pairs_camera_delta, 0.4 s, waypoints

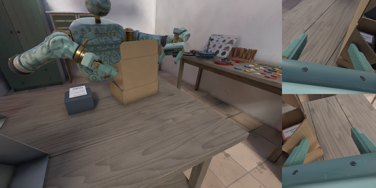R -114 -94 536, 85 41 33, 22 31 -93, 90. L 139 -172 665, -48 80 -36, -74 -16 65, 90. Base. Camera 365, -1 -88 -48

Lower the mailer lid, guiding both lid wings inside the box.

R: position x=+39 y=-15 z=+22 rotation rx=-2.2 ry=-6.9 rz=-3.5 grip=+1 | L: position x=-42 y=+9 z=-20 rotation rx=-0.8 ry=+7.5 rz=+1.5 grip=+1 | base forward=+0 left=+0 turn_left=+0.0
